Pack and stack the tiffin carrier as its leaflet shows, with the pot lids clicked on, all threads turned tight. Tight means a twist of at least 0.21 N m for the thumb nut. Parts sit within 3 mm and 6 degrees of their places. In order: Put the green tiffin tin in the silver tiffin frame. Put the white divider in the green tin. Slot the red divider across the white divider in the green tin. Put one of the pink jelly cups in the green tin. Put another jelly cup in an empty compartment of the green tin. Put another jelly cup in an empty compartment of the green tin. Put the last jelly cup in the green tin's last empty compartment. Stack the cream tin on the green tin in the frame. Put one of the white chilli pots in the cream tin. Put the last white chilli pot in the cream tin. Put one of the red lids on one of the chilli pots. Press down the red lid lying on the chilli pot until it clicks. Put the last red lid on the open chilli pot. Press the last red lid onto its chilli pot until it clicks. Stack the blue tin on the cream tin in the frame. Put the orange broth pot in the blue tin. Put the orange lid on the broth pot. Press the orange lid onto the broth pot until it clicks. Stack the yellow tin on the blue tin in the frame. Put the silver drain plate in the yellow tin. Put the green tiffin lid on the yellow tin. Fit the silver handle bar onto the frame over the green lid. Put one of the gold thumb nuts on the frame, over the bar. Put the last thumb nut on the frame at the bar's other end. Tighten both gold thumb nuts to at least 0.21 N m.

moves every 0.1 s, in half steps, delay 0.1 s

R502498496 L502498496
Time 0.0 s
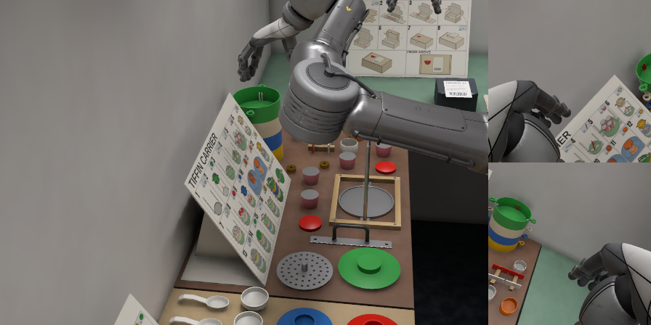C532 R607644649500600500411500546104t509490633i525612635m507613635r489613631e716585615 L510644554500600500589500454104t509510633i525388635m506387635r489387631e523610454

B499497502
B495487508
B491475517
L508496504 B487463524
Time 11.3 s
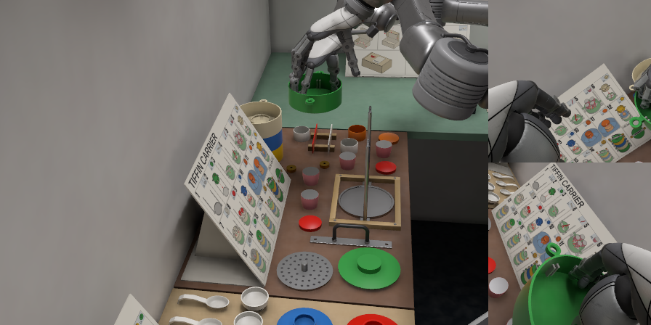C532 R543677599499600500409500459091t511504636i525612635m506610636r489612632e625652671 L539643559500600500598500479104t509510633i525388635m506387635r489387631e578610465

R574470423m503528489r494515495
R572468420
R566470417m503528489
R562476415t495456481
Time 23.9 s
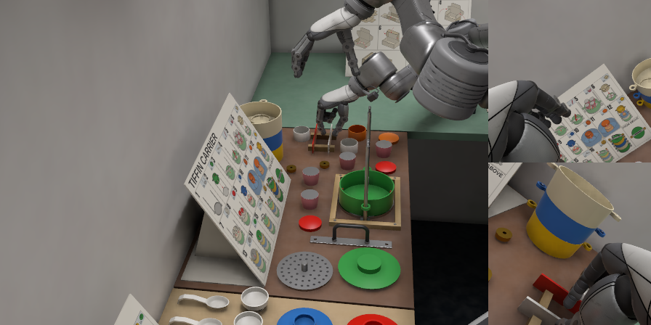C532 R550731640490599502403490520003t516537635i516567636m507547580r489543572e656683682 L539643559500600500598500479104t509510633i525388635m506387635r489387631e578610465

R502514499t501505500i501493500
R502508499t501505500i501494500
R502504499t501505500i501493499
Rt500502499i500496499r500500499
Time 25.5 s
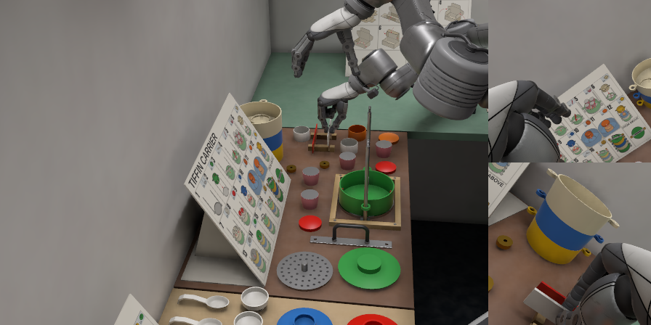C532 R549722636489599502403489520000t517543634i518557635m507547570r489545562e651680681 L539643559500600500598500479104t509510633i525388635m506387635r489387631e578610465

R484436417t501512496e432486465
R485444409t501513496r500502499e428492456
R488452404t501513495
R493462400500502500500t501513495
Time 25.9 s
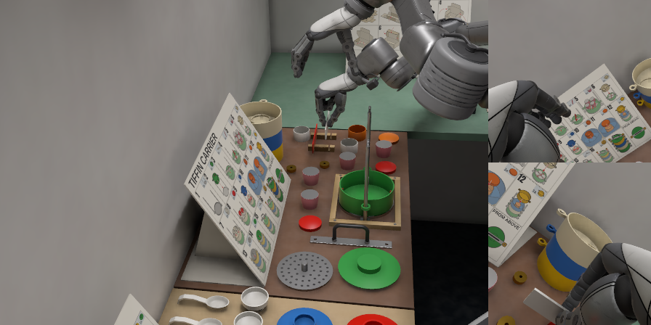C532 R545709618489599502403489520000t517543634i518557635m507548568r489546560e636678673 L539644559500600500598500479104t509510633i525388635m506387635r489387631e578610465

R497472399t501513495
R502480395t501512496
R509488394t501512496e441506432
R516496396500502500500t501512496e449508431
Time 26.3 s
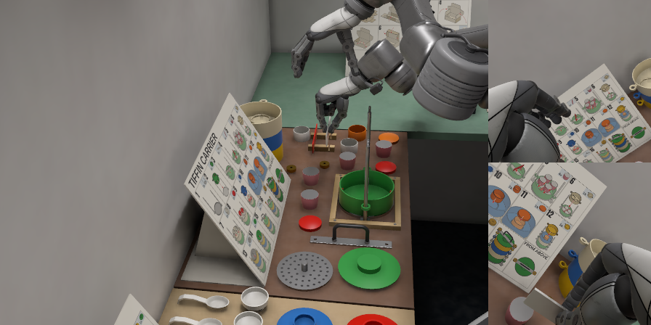C532 R545704596489599502403489521000t517543634i518557635m507548568r489547560e623679659 L539643559500600500598500479104t509510633i525388635m506387635r489387631e578610466

R530506401t501513495e459516431
R541516405t501513495e468524433
R551524414t501513495e479530440
R560530425t501512496e491536448
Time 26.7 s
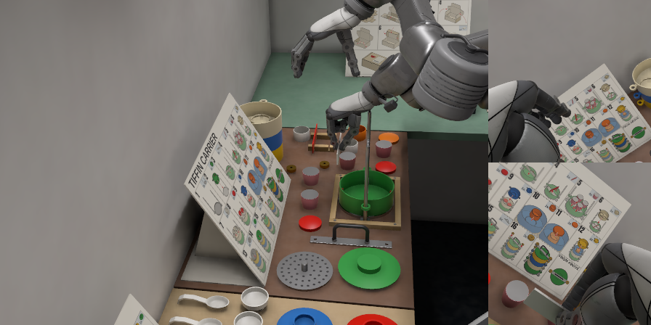C532 R551707575489599502403489522000t517543634i518557635m507548568r489547560e616684646 L539644558500600500598500479104t509510633i525388635m506387635r489387631e578610465

R559540446t500512496e502538462
R552546465500502500500t500512496e511536475
R533544483t501513495
R513536494t501513495
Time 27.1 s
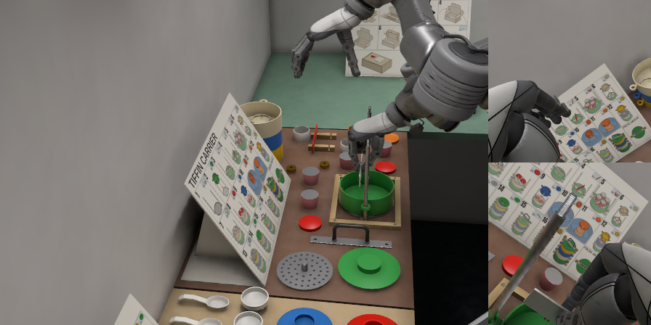C532 R562715565489599502403489523000t517543634i518557635m507548568r489547560e617692640 L539643558500600500598500479104t509510633i525388635m506387635r489387631e578610465

R504522499500500497500t501513495
Rt500512496
Rt500512496
Rt500512496
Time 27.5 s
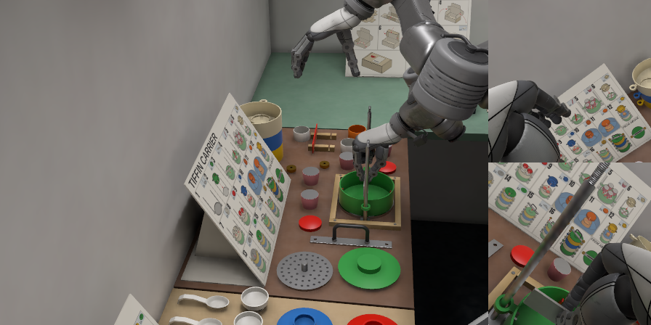C532 R563719564490599503403490523000t517543634i518557635m507548568r489547560e618693640 L539644558500600500598500479104t509510633i525388635m506387635r489387631e578610465

R503500500t500513495
R507506502501496502500t500513495
R510512502503492503500t500513495
R508508501503494503500t500512496
Rt500512496
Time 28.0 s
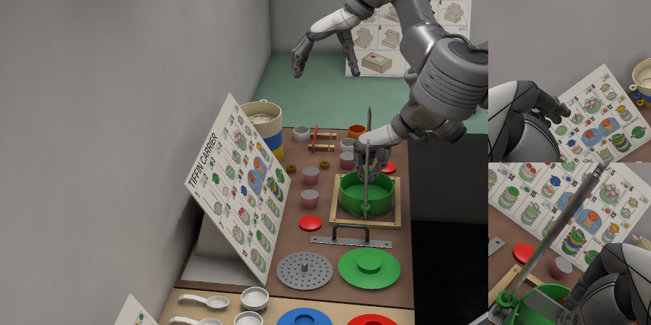C532 R564721565489599503403488520000t517543634i518557635m507548568r489547560e619694641 L539643558500600500598500479104t509510633i525388635m506387635r489387631e578610465

Rt500512496
Rt500513495
Rt500513495
R501498502498500501500t500513495
Rt500512496
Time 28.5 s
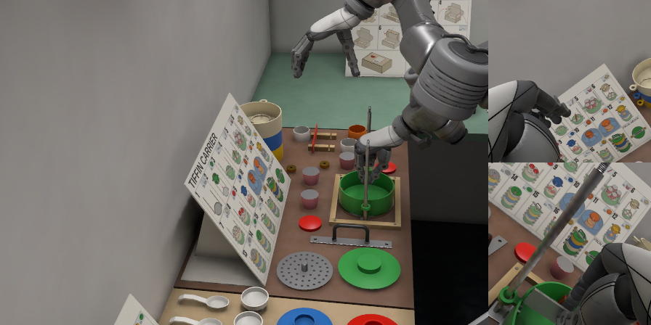C532 R564721565488599503403488520000t517543634i518557635m507548568r489547560e620694641 L539643558500600500598500479104t509510633i525388635m506387635r489387631e578610465

R503508500498500501500t500512496
R503518500t500512496
R501522502t500513495
R501522502t500513495
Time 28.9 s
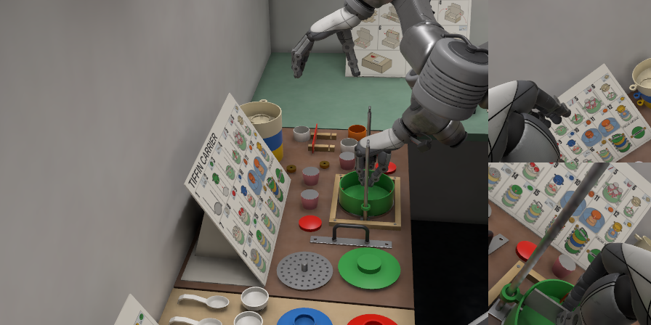C532 R564725565488599503403487520000t517543634i518557635m507548568r489547560e621695641 L539643558500600500598500479104t509510633i525388635m506387635r489387631e578610465

R503524500t500513495e505506503
R503524500t500512496e505506503
R503522500t500512496e505506503
R503518500t500512496
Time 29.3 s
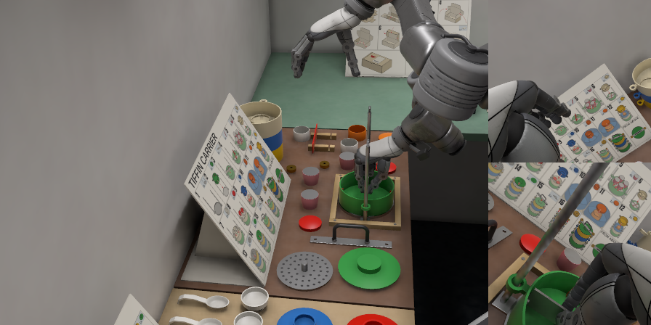C532 R564730565488599503403487520000t517543634i518557635m507548568r489547560e622697642 L539643558500600500598500479104t509510633i525388635m506387635r489387631e578610465

R502510499t500513495
Rt500513495
Rt500513495
Rt500512496
Rt500509497i502490496
R501500502t500503499i501497499
Rt500500499i500501500
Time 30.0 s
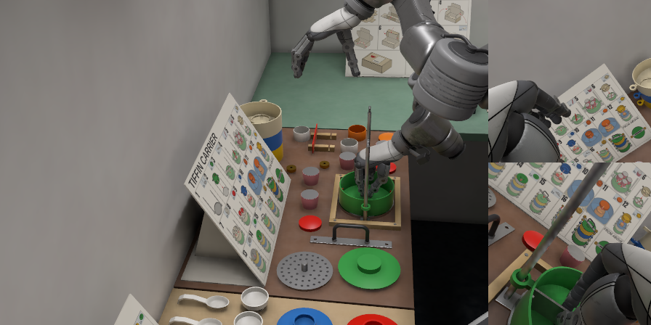C532 R564732565488599503403487520000t517543634i518557635m507548568r489547560e623698642 L539643558500600500598500479104t509510633i525388635m506387635r489387631e578610465

R503500500t500499500
R503500500i500501500
Rt500499500i500501500
R503496500t499497500i499503500
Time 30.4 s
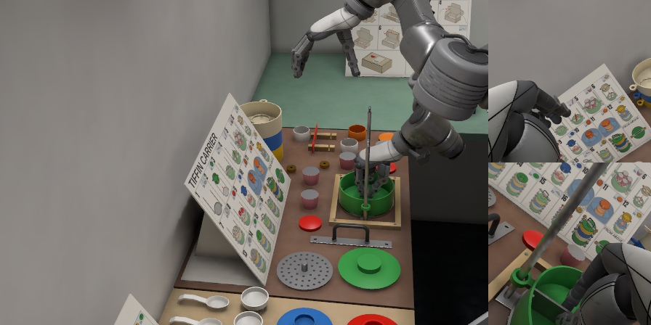C532 R564732565488599503403487520000t517541634i518559636m507548568r489547560e623698642 L539643558500600500598500479104t509510633i525388635m506387635r489387631e578610465

R503480500t499493500i499508499m500499503r500499503
R501458502t498491500i498510500m500497505r500497506
R498436504i499508500m500499507r500497507
R495422509504500499500m500500504r500498507e473460502
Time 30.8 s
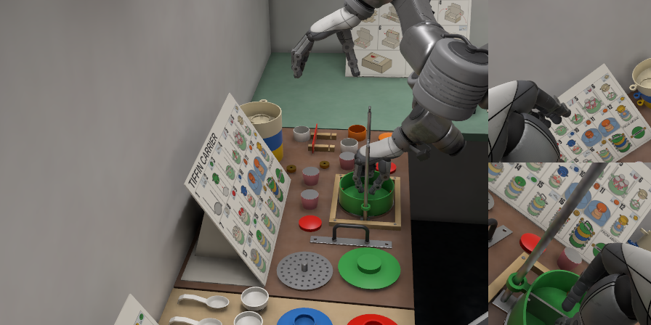C532 R564726565488599503403487520007t516534634i517567635m507546572r489545564e621695642 L539643558500600500598500479104t509510633i525388635m506387635r489387631e578610465

R484418528507500496500m500500503e472448513
R471422550510502497500m500500502r500500503e476442525
R459434567512502498500m500500502r500500502e487442534
R451448579513502497500m500500502
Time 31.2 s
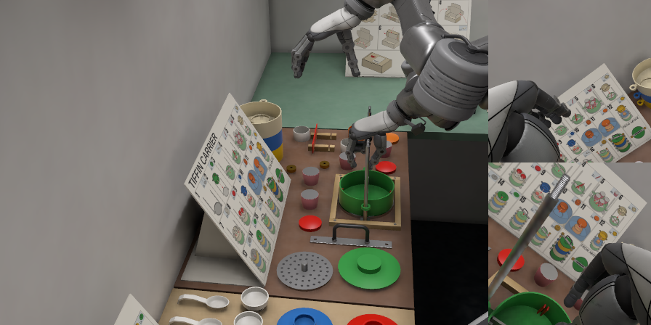C532 R559710573489599508403488520010t515532634i516570635m507546576r489543570e616684647 L539644558500600500598500479104t509510633i525388635m506387635r489387631e578610465

R446466586515502496500m500500502
R445480587517502496500m499500502
R447492590517504496500m499500502
R451500595516504497500m500501502e512468537
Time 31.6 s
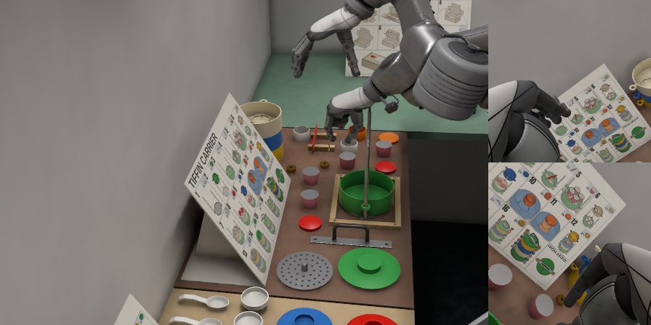C532 R547704592493598520403489520010t515531634i516570635m507546578r489543571e617675655 L539644558500600500598500479104t509510633i525388635m506387635r489387631e578610465

R458512597516502497500m500501502e516476536
R466520598517502499500e521484535
R476528600517502499500e526492535
R484534601514502499500e530498537
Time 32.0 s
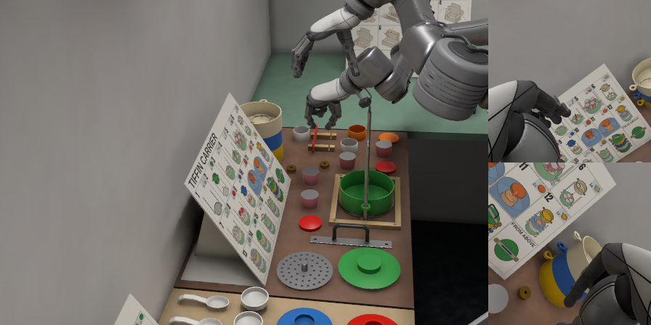C532 R539707614496595532403489521011t515531634i516570635m507547580r489543571e622670663 L539643558500600500598500479104t509510633i525388635m506387635r489387631e578610465

R496542599512502498500e536504538
R504550593512502498500e539510535
R509554578e537514529
R513560560503500500500
